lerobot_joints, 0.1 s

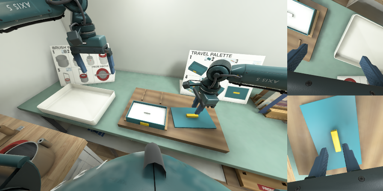R joints 104 53 -108 111 -85 81 -36, 430 -228 109, 1 -1 -100, 100 5 1, 31. L joints 123 45 -103 95 -66 98 -130, 454 219 287, 0 0 -100, 0 100 0, 110. Torso joints 406. Base. Camera 112 6 479, 73 6 -68, 8 -100 0
{"right_j1.pos": 103.8, "right_j2.pos": 52.5, "right_j3.pos": -108.0, "right_j4.pos": 111.1, "right_j5.pos": -85.3, "right_j6.pos": 80.7, "right_j7.pos": -35.9, "right_grip.pos": 28, "left_j1.pos": 122.5, "left_j2.pos": 44.8, "left_j3.pos": -102.7, "left_j4.pos": 95.4, "left_j5.pos": -66.3, "left_j6.pos": 98.4, "left_j7.pos": -130.2, "left_grip.pos": 100, "t1.pos": 406.5, "forward.pos": 0.0, "left.pos": 0.0, "turn_left.pos": 0.0}

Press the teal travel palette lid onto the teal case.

{"right_j1.pos": 103.8, "right_j2.pos": 52.3, "right_j3.pos": -108.0, "right_j4.pos": 111.0, "right_j5.pos": -85.3, "right_j6.pos": 80.7, "right_j7.pos": -35.7, "right_grip.pos": 28, "left_j1.pos": 122.5, "left_j2.pos": 44.8, "left_j3.pos": -102.8, "left_j4.pos": 95.4, "left_j5.pos": -66.3, "left_j6.pos": 98.4, "left_j7.pos": -130.2, "left_grip.pos": 100, "t1.pos": 406.5, "forward.pos": -0.2, "left.pos": -0.2, "turn_left.pos": 0.0}
